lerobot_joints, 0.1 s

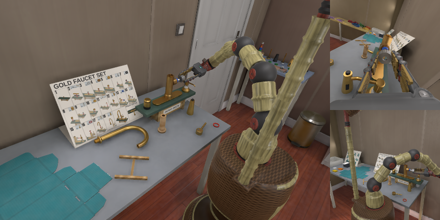R joints 32 39 28 64 62 107 20, 636 -106 222, 2 99 -15, 93 4 37, 41. Torso joints 111. Base. Camera -162 857 818, 57 -59 -57, -67 -74 9
{"j1.pos": 32.4, "j2.pos": 39.2, "j3.pos": 27.8, "j4.pos": 63.5, "j5.pos": 62.1, "j6.pos": 107.0, "j7.pos": 20.4, "grip.pos": 31, "t1.pos": 111.1, "forward.pos": 0.0, "left.pos": 0.0, "turn_left.pos": 0.0}

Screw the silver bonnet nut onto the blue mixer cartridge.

{"j1.pos": 31.1, "j2.pos": 37.1, "j3.pos": 28.8, "j4.pos": 65.6, "j5.pos": 62.4, "j6.pos": 105.3, "j7.pos": 19.8, "grip.pos": 24, "t1.pos": 111.2, "forward.pos": 0.0, "left.pos": 0.0, "turn_left.pos": 0.0}
